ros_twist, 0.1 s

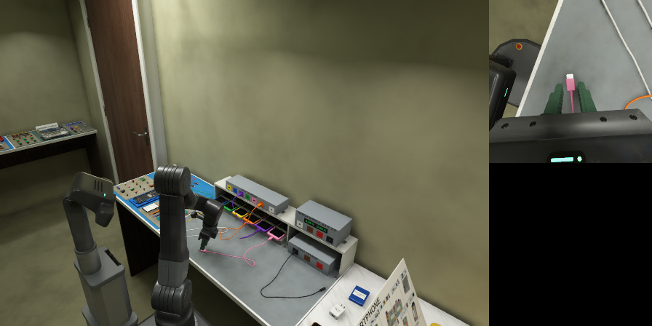R 357 190 38, -13 23 -96, 88 48 0, 24. Base. Camera -330 -733 1013, 65 63 -43, 70 -72 1

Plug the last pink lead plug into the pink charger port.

twist: {linear: {x: 0.001, y: 0.000, z: -0.062}, angular: {x: 0.00, y: 0.00, z: 0.00}}
gripper: {position: 0.024}
cmd_vel: {linear: {x: 0.000, y: 0.000}, angular: {z: 0.00}}
